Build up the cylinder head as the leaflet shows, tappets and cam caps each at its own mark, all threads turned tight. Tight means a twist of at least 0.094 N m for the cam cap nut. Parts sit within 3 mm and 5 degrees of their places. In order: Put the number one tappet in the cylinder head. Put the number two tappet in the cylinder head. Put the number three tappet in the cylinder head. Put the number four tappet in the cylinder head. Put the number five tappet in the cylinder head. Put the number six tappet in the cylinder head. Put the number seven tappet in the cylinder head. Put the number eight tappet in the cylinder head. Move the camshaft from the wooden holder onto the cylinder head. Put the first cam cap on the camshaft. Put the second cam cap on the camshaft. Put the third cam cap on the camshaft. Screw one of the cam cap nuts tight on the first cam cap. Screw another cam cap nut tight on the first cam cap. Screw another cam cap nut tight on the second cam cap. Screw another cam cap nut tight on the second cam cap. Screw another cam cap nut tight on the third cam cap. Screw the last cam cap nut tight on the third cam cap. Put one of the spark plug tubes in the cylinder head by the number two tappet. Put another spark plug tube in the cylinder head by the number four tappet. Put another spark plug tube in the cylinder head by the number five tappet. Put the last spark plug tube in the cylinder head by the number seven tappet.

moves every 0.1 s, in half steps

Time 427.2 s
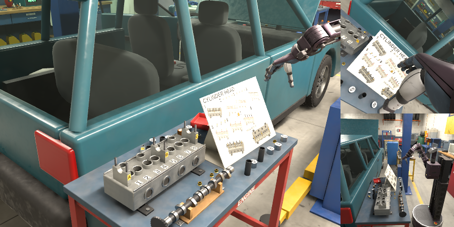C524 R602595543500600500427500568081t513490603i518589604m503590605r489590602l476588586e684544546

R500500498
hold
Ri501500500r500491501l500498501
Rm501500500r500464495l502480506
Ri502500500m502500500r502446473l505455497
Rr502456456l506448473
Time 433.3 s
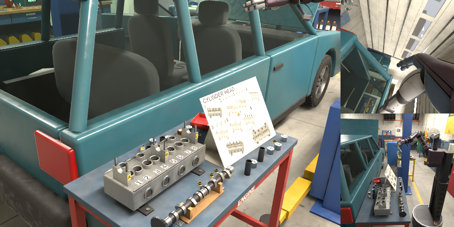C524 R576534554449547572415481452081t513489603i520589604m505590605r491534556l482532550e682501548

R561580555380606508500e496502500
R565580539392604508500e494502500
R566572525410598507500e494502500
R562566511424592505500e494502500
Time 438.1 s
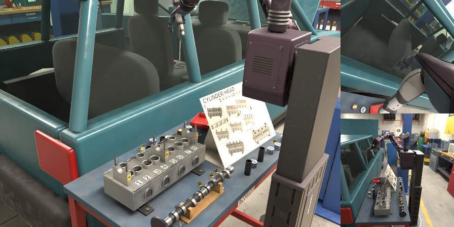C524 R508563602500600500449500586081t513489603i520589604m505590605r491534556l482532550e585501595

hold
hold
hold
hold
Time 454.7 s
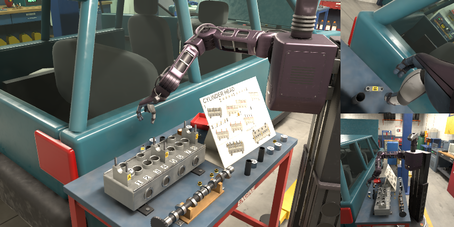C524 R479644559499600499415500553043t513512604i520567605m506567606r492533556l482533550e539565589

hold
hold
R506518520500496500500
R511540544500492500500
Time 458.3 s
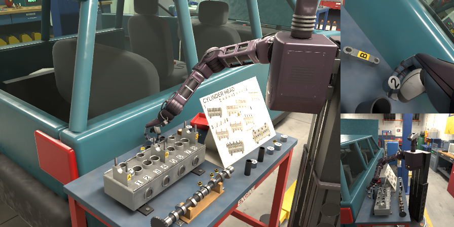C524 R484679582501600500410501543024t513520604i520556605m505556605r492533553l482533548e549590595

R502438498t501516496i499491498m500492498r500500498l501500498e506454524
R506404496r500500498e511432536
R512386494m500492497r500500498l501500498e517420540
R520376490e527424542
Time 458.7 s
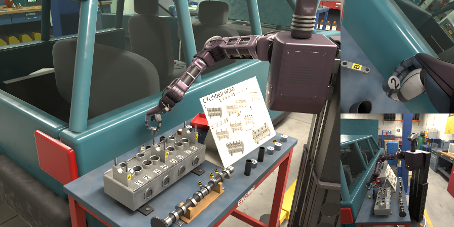C524 R484665581500600500410500543023t512520605i520556606m505555606r492533551l483533546e551579601

R528376488500502500500t502516496r500500498l500500498e531426539
R536380485500506500500e535434535
R540386483500508500500e534438531
R540404483500508500500r500501498l500501499
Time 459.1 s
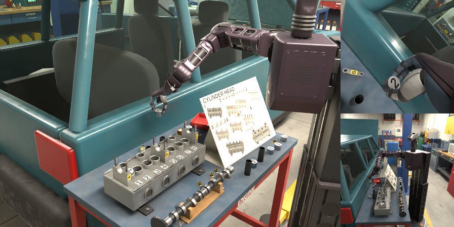C524 R491640579500600501411500546023t513520605i520556606m505555605r492533549l482533544e557566608

R534426485500506500500
R522458490
R510482496500502498500
hold
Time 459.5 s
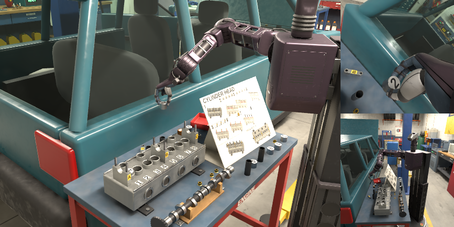C524 R495632578500600500412500548023t513520605i520556606m505555605r492534548l482534544e561562610

Rr500501499l500501499
hold
hold
hold
Rr499501500 B498505500
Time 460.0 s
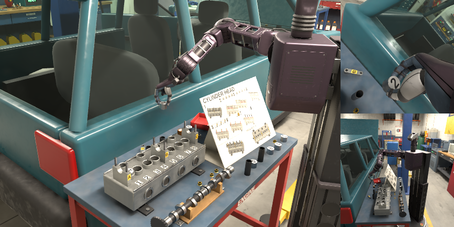C524 R495632578500600500412500548023t513520605i520556606m505555605r492535547l482535543e561562610

B495514500
B491525500
B487535501
B483544501
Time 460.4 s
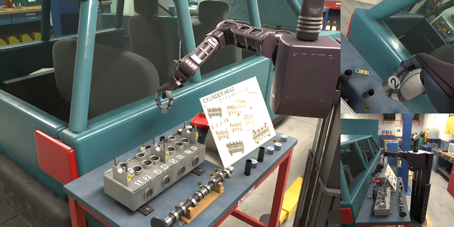C524 R497632566501600500412500548023t513520605i520556606m505555605r491536547l482535543e562562601

B480552501
R502498498 B478559501
B477562502
B476565502
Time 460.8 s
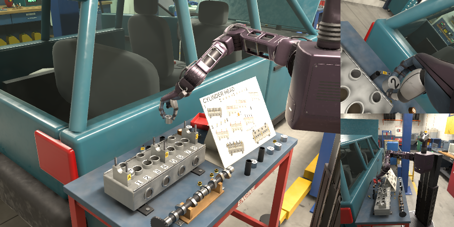C524 R501632539500600500412500548023t513520605i520556606m505555605r491536547l482535543e566562576

B475566501
B475566501
B476563501
B478560501
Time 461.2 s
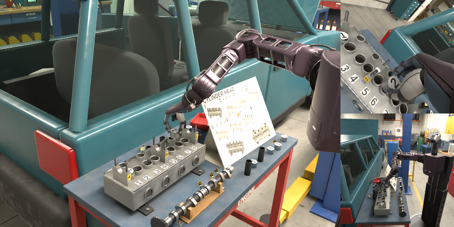C524 R506632514500600500412500547023t513520605i520556606m505555605r491536547l482535543e571562548

B480554501
B482548501
B485539501
B489529501
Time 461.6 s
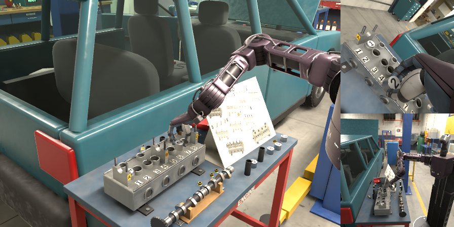C524 R510632491500600501412500547023t513520605i520556606m505555605r491536547l482535543e575562526

B493519501
hold
hold
hold
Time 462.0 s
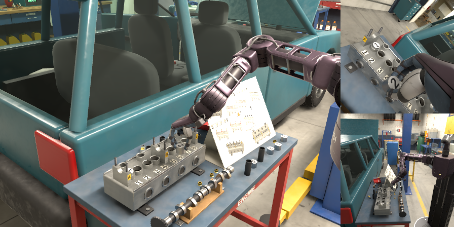C524 R510632488500600500412500547023t513520605i520556606m505555605r491536547l482535543e576562521

hold
hold
hold
R472508498500506500500m500494498
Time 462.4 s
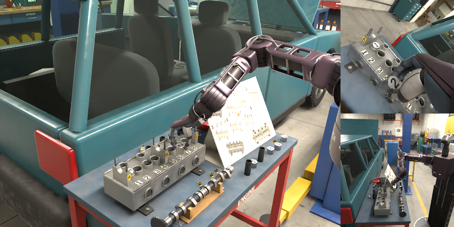C524 R510632488500600500412500547023t513520605i520556606m505555605r491536547l482535543e576562521

R440520503500510500500
R404530504500516500500
R388536502500518500500e425524435
R380538502500520502500e419534421
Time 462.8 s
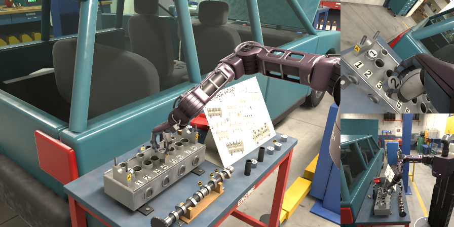C524 R495638489501600500416501555023t513520605i520556606m505555606r491536547l482535543e565565513

R384538502500520502500e421540411
R404540502500516502500
R432540501502512502500
R464528499
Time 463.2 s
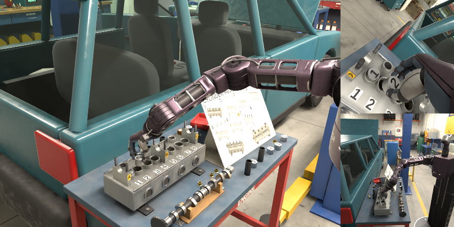C524 R477646489501600500423501563023t513520605i520556606m505555606r491536547l482535543e553573497

hold
hold
R502498498500500502500
hold
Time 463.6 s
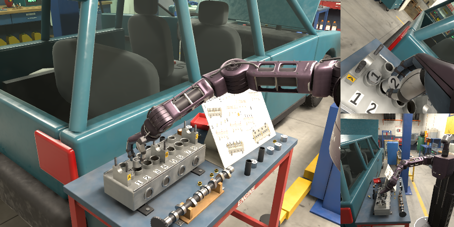C524 R475647489500600500423500564023t513520605i520556606m505555606r491536547l482535543e552575495

R500502500
R500504504
R502506506
R502504504
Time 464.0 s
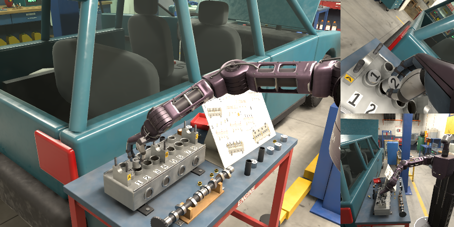C524 R474648490500600500423500564023t513520605i520556606m505555606r491536547l482535543e552576495

R502508500
R502516498
R502522496
R502524498i498491497
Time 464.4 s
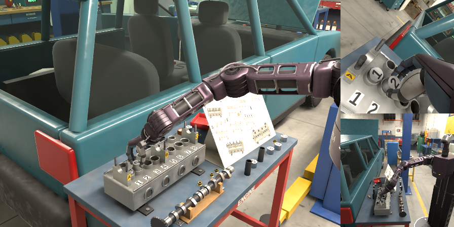C524 R474651490500600500423500564023t513520605i520556606m505555605r491536547l482535543e552578494

R502518498
hold
hold
R502498498
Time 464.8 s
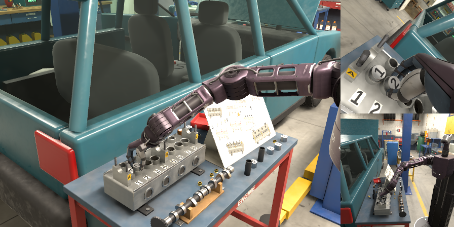C524 R475654490500600500423500564023t513520605i520556605m505555606r491536547l482535543e552580493

hold
Rt501512497i499493498m500495498
Rt500504499i500498499m500498499
Rt500499500i500501500m500501500
Rt500497500i500503500m500503500
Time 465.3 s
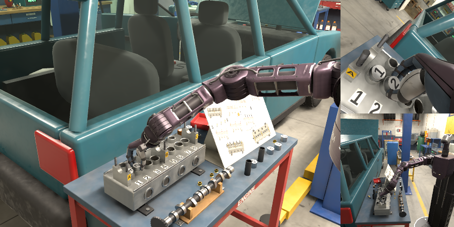C524 R475654490500600500423500564026t513518605i520557605m505556606r491536547l482535543e552580493

Rt500495500i500505500m500505500
Rt500491500i500511500m500511500r500500501l500498502
Rt500495500i500508500m500509500r500499505l501498503
Rr500500504l500499504
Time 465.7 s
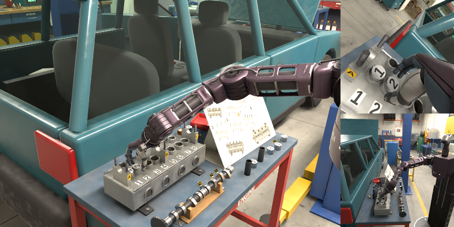C524 R475654490500600500423500564042t513511605i520566605m505565606r491535549l482534544e552580493

Rt500501500r500499503l500500503
Rr500500502l500500501
Rl500500501
Rr500500502l500500501
R502492498
R504466498r500500502l501500501
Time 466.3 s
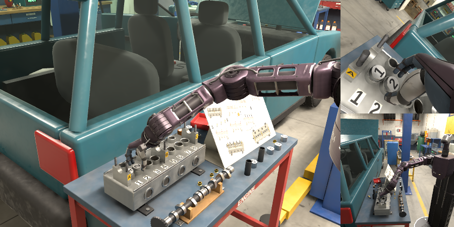C524 R475654490500600500423500564043t513512605i520567605m505567606r491535553l481533548e552580493

R510436500l501500501e510452528
R534414507500502500500
R562412513500504500500r500499501l500500501
R594432522500506500500
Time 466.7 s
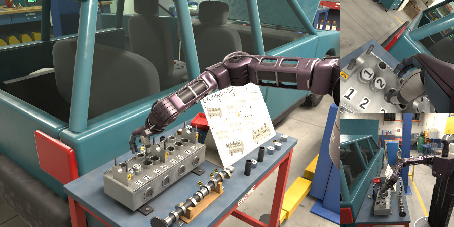C524 R480640492500600500424500565043t513512605i520567605m505567606r491534555l482533549e556569502

R614460528500508500500
R624486530500508498500e581476579
R625496532500510498500
R628500530500508498500
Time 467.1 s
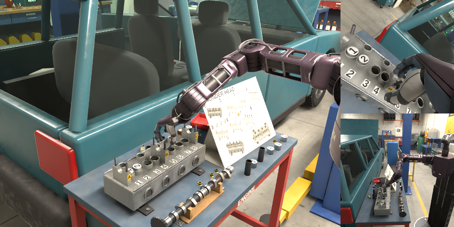C524 R502635498499600500427499569043t513512605i520567605m505567606r491534555l482533549e570564517

R628504530500508498500
R624518530500508498500e591506551
R612536526498508498500e575514535
R576554517498506500500
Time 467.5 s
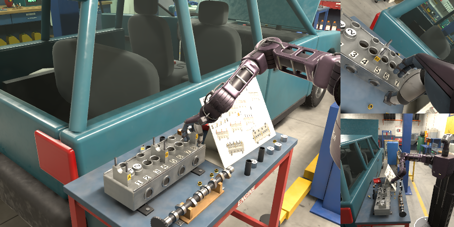C524 R524638504499600500431499573043t513512605i520567605m505567606r491534555l482533549e587565527

R538560507
R512544500
hold
hold
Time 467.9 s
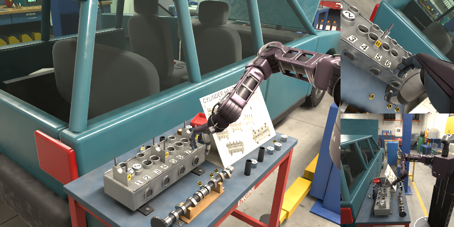C524 R529646505500600500432500573043t513512605i520567605m505567606r491534555l482533549e589569528

hold
B500500499
B501499492
B503499480
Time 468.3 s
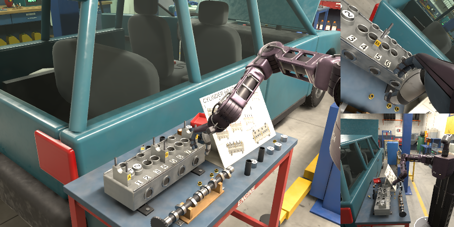C524 R530646506500600500432500574043t513512605i520567605m505567606r491534555l482533549e590569529

B506498465
B507498451
B509497439
B510496430
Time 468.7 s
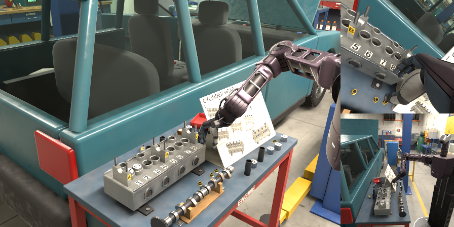C524 R540646519500600500443500582043t513512605i520567605m505567606r491534555l482533549e602569534

B511496425
B511496422
B511496424
B510496429
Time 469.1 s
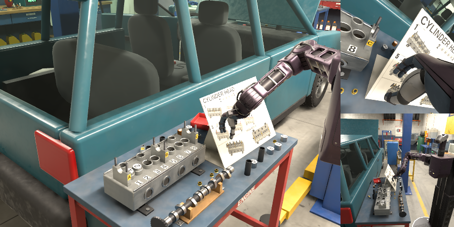C524 R561646539499600500462500592043t513512605i520567605m505567606r491534555l482533549e625569539

B509497435
B508497445
B507498457
B504499472
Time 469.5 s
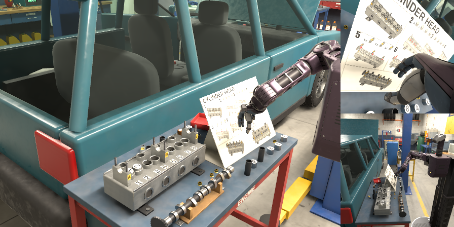C524 R577646549499600500476500597043t513512605i520567605m505567606r491534555l482533549e642569540

B502500487
hold
hold
hold
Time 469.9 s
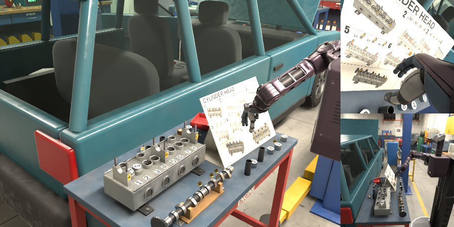C524 R581646551499600500479500598043t513512605i520567605m505567606r491534555l482533549e644569540

hold
R524508516500504500500
R549518537500510500500
R575528557500514500500
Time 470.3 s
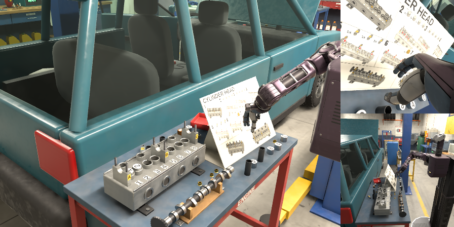C524 R585648554499600500482500598043t513512605i520567605m505567606r491534555l482533549e648569539

R589534567500518500500
R595536570500518500500
R597536572500520500500
R597536574502520498500
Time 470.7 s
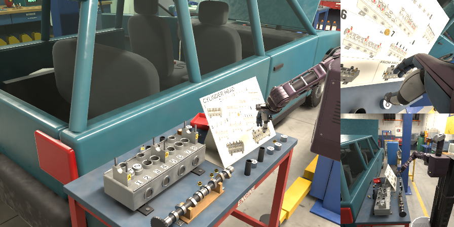C524 R602655568499600499493501600043t513512605i520567605m505567606r491534555l482533549e659571536

R595536574502518498500
R595536574502518500500
R597536574500518500500
R597536574500520500500
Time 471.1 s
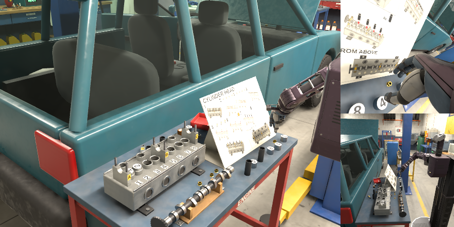C524 R621662583500600500506500600043t513512605i520567605m505567606r491534555l482533549e664573534

R593536572500518498500
R575540557502516498500
R553540541502512498500
R528528520
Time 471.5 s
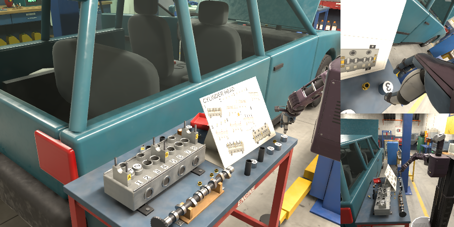C524 R636670594500600500516500599043t513512605i520567605m505567606r491534555l482533549e661577535

hold
hold
hold
hold
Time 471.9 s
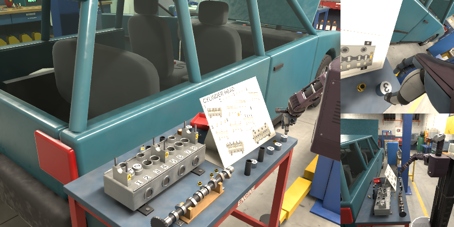C524 R637671595500600500517500599043t513512605i520567605m505567606r491534555l482533549e660578535

hold
R500516496
R500532492500500502500
R500544494
R498540496
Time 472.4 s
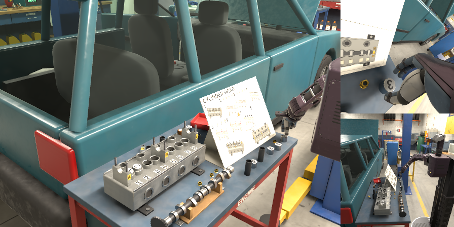C524 R637676595500600500517500599043t513512605i520567605m505567606r491534555l482533549e658581535

R498526498
hold
hold
hold
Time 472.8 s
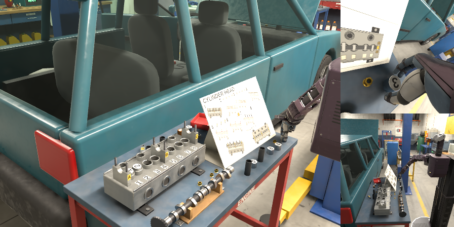C524 R637680595499600500517500599043t513512605i520567605m505567606r491534555l482533549e656583535

Rt500505500i500495500m500495500
hold
Rt500505500i500495500m500495500
Rt500505500i500495500m500494500
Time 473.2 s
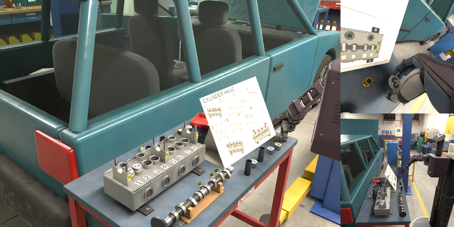C524 R637680595500600500517500599033t513517605i520562605m505562606r491534555l482533549e656583535

Rt500505500i500495500m500494500
Rt500505500i500495500m500494500
Rt500501500i500495500
Rt500504499i500499500m500498499
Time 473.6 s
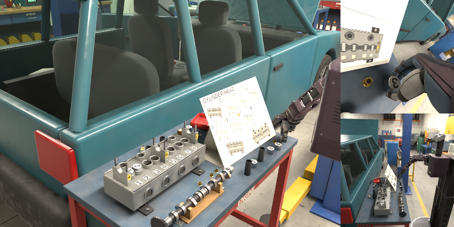C524 R637680595500600500517500599026t513518605i520557606m505557606r491534555l482533549e656583535

Rt501510497i499497499m500496498r500500499
Rt501517495i499495498m500494497r500500497l501500498
R500494498t501517496i499493498m500493497
R496468496t501515496i499492498m500492497
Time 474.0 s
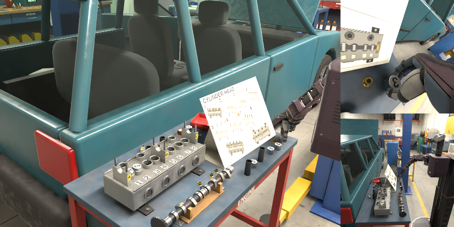C524 R637680595500600500517500599024t513521604i520558605m505557605r491534553l482533548e656583535

R488440490500498500500r500500498l501500498
R464420475500492500500r500500498
R439420459500484500500r500500498l500500498
R415434447500478500500
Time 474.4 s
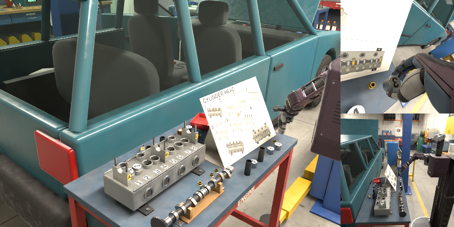C524 R629665590500600500511500599024t513521604i520557605m506557605r492533551l482533546e663576534

R403452438500476500500r500500498l500500498
R397464436500476500500e490488506
R397468436500474500500e478488512
R395466436500474500500t500514496r500501498l500501499e470494514
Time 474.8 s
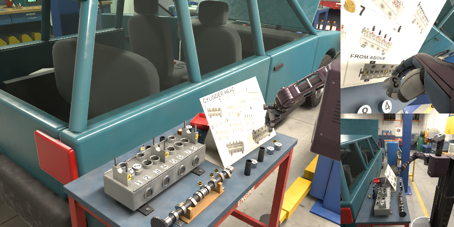C524 R610658578500600500494500600024t513521604i520557605m506557605r492533549l482533544e663573535

R395466434500474500500e468498513
R397466434498476500500e460496515
R397466434498476500500
R395464434500474500500
